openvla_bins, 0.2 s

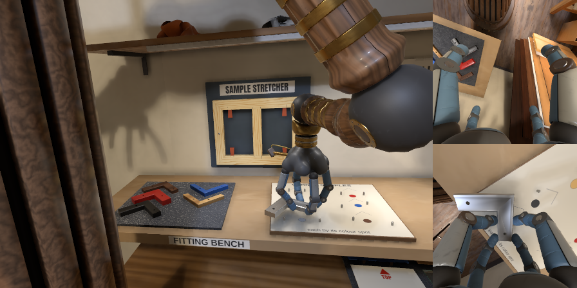R 260 177 842, 6 97 25, 100 -8 6, 47, tips 0 -34 178, 34 1 178, 1 33 178, -33 -1 178. L -521 -78 914, 6 97 25, -59 24 -77, 195, tips 0 110 179, 110 0 179, 0 -110 179, -110 0 179. Base. Camera 465, -7 -97 -25

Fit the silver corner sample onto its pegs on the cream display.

148 132 124 130 162 137 42 128 128 128 128 128 128 128 128 128 128 128 128 128 128 128 128 128 128 255 128 128 128 128 128 128 128 128 128 128 128 128 128 128 128
